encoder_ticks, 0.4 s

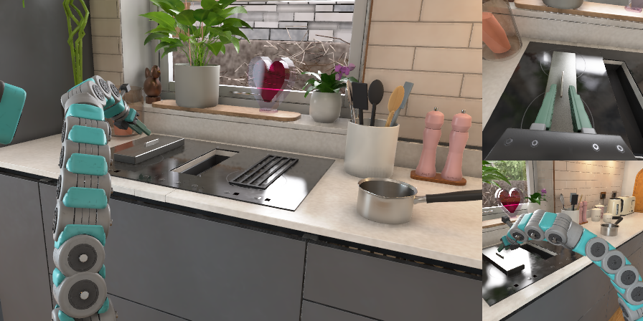R joints -55 7 7 9 132 -26 38, 652 299 981, 81 1 -59, 1 -100 0, 24. Torso joints 208. Camera -471 -551 1291, 88 38 -28, 40 -92 3
1418,2131,2125,2156,3544,1757,2478,24,208

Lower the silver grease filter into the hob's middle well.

1414,2151,2150,2139,3548,1763,2436,24,208
